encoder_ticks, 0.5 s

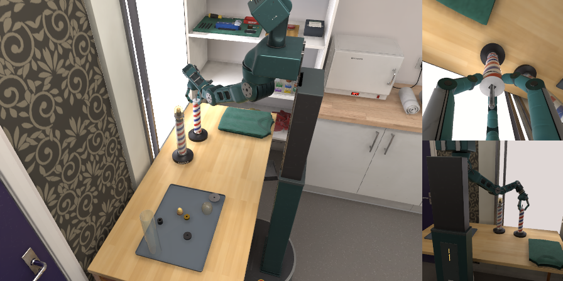R joints 40 51 51 -33 -79 -125, 500 -422 280, 0 0 -100, 9 100 0, 40, tips 0 -29 152, 24 14 152, -24 14 151. Torso joints 790. Base. Camera -56 1059 1271, 23 -73 -64, -96 -29 -1
2498,2632,2631,1676,1151,626,40,0,-29,152,24,14,152,-24,14,151,790,0,0,2048

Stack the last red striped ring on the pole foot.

2498,2629,2628,1675,1156,629,50,0,-34,152,29,17,152,-29,17,152,790,0,0,2048
